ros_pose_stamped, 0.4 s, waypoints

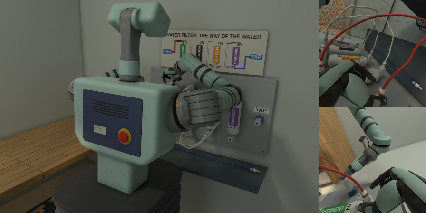R 551 150 1173, 44 26 -86, 3 95 31, 23, tips 14 14 104, 13 63 105, 5 37 56. L 554 284 1053, 44 16 -88, -1 98 18, 22, tips 14 -15 104, 13 -63 105, 6 -37 56. Camera -618 -493 1433, 82 49 -28, 52 -86 1
right_pose: {position: {x: 0.5514, y: 0.1495, z: 1.1730}, orientation: {x: 0.049, y: 0.962, z: 0.147, w: 0.223}}
right_gripper: {position: 0.0230}
right_thumb: {thumb_x: 0.0136, thumb_y: 0.0143, thumb_z: 0.1045}
right_index: {index_x: 0.0133, index_y: 0.0625, index_z: 0.1052}
right_middle: {middle_x: 0.0050, middle_y: 0.0373, middle_z: 0.0565}
left_pose: {position: {x: 0.5542, y: 0.2838, z: 1.0527}, orientation: {x: 0.015, y: 0.970, z: 0.087, w: 0.225}}
left_gripper: {position: 0.0221}
left_thumb: {thumb_x: 0.0136, thumb_y: -0.0152, thumb_z: 0.1044}
left_index: {index_x: 0.0133, index_y: -0.0631, index_z: 0.1055}
left_middle: {middle_x: 0.0057, middle_y: -0.0367, middle_z: 0.0563}

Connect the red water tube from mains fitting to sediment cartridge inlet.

right_pose: {position: {x: 0.5111, y: 0.0688, z: 1.1891}, orientation: {x: 0.130, y: 0.959, z: 0.110, w: 0.226}}
right_gripper: {position: 0.0270}
right_thumb: {thumb_x: 0.0128, thumb_y: 0.0120, thumb_z: 0.1044}
right_index: {index_x: 0.0129, index_y: 0.0663, index_z: 0.1053}
right_middle: {middle_x: 0.0050, middle_y: 0.0371, middle_z: 0.0616}
left_pose: {position: {x: 0.5238, y: 0.2935, z: 1.0609}, orientation: {x: -0.063, y: 0.967, z: 0.101, w: 0.227}}
left_gripper: {position: 0.0272}
left_thumb: {thumb_x: 0.0133, thumb_y: -0.0118, thumb_z: 0.1048}
left_index: {index_x: 0.0130, index_y: -0.0665, index_z: 0.1055}
left_middle: {middle_x: 0.0057, middle_y: -0.0363, middle_z: 0.0612}
